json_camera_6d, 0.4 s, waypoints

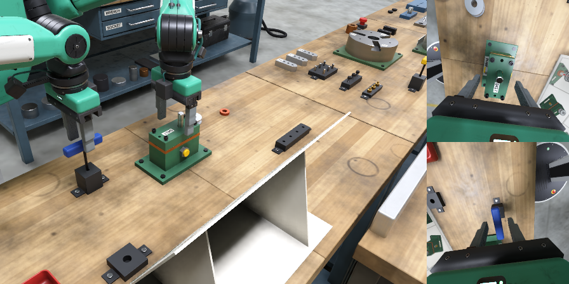R -267 -5 747, -6 80 59, -76 -42 50, 45. L -89 -47 857, -8 81 58, 75 43 -51, 80. Camera 580, 7 -81 -58
{"right": {"position": [-0.267, -0.005, 0.747], "rotation": [-0.651, 0.421, -0.631, -0.757, -0.421, 0.500], "gripper": 0.045}, "left": {"position": [-0.089, -0.047, 0.857], "rotation": [0.659, -0.393, 0.642, 0.749, 0.429, -0.506], "gripper": 0.080}}

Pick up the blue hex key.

{"right": {"position": [-0.271, 0.040, 0.780], "rotation": [-0.651, 0.427, -0.627, -0.757, -0.422, 0.499], "gripper": 0.045}, "left": {"position": [-0.068, -0.100, 0.859], "rotation": [0.658, -0.394, 0.642, 0.749, 0.429, -0.505], "gripper": 0.080}}
